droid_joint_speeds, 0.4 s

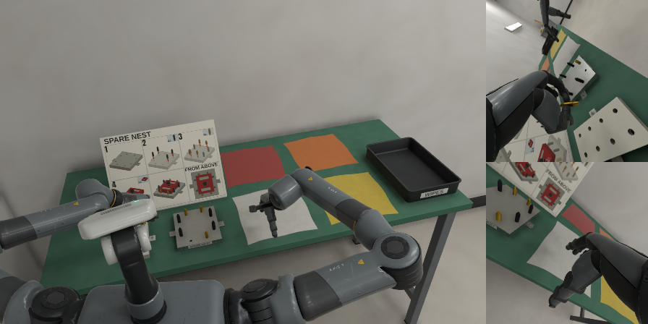R joints 60 106 -56 119 -90 51 -153, 501 -265 922, 0 0 -100, 99 17 0, 96, tips 17 -13 122, 29 106 123, 6 107 125, -18 107 121. L joints 79 92 -73 133 96 -37 -23, 529 140 929, 36 2 -93, -22 97 -7, 0, tips 17 -35 107, 25 -57 109, 6 -45 65, -13 -42 58. Torso joints 518. Base. Camera -386 -205 1778, 82 1 -58, -2 -100 -6

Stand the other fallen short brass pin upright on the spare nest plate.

[0.00, 0.00, 0.00, 0.00, 0.00, 0.00, 0.00, 0.00, 0.000, 0.000, 0.000, 0.000, 0.000, 0.000, 0.000, 0.000, 0.000, 0.000, 0.000, 0.000, -0.19, -0.24, -0.06, 0.19, -1.44, 0.14, 1.03, 1.00, 0.000, 0.000, 0.000, 0.000, 0.000, 0.000, 0.000, 0.000, 0.000, 0.000, 0.000, 0.000, 0.000, 0.000, 0.000, 0.000]
